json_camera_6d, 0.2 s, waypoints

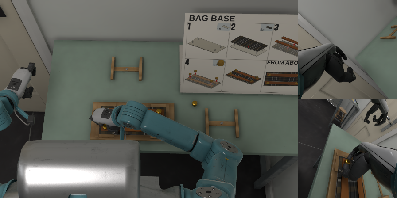R -142 93 1361, 1 39 92, -90 -41 18, 8, tips 19 31 106, 18 63 108, 7 45 69. L -374 -57 1321, 9 -3 100, -18 98 4, 19, tips 17 -23 106, 17 -70 108, 6 -43 74. Base. Camera 1310, -1 -39 -92
{"right": {"position": [-0.142, 0.093, 1.361], "rotation": [-0.446, 0.824, -0.349, -0.895, -0.408, 0.180], "gripper": 0.008, "thumb": [0.019, 0.031, 0.106], "index": [0.018, 0.063, 0.108], "middle": [0.007, 0.045, 0.069]}, "left": {"position": [-0.374, -0.057, 1.321], "rotation": [0.980, 0.181, -0.079, -0.178, 0.983, 0.040], "gripper": 0.019, "thumb": [0.017, -0.023, 0.106], "index": [0.017, -0.070, 0.108], "middle": [0.006, -0.043, 0.074]}, "base": [0.000, 0.000, 0.000]}

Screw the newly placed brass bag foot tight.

{"right": {"position": [-0.142, 0.093, 1.360], "rotation": [-0.446, 0.825, -0.348, -0.895, -0.408, 0.181], "gripper": 0.010, "thumb": [0.013, 0.030, 0.106], "index": [0.023, 0.064, 0.108], "middle": [0.007, 0.045, 0.069]}, "left": {"position": [-0.374, -0.058, 1.321], "rotation": [0.980, 0.181, -0.079, -0.178, 0.983, 0.040], "gripper": 0.019, "thumb": [0.017, -0.023, 0.107], "index": [0.017, -0.070, 0.107], "middle": [0.006, -0.043, 0.074]}, "base": [0.000, 0.000, 0.000]}
